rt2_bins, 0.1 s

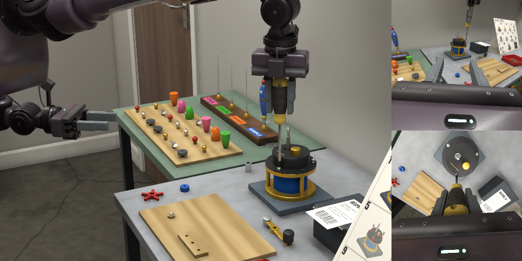R 446 -464 234, 0 0 -100, 40 -92 0, 33. L 296 -77 162, 50 -87 0, -87 -50 0, 49. Base. Camera -629 -1207 693, 69 63 -36, 67 -75 -4

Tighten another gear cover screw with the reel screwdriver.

0 128 128 126 128 128 130 255 128 128 128 128 128 128 141 128 128 128
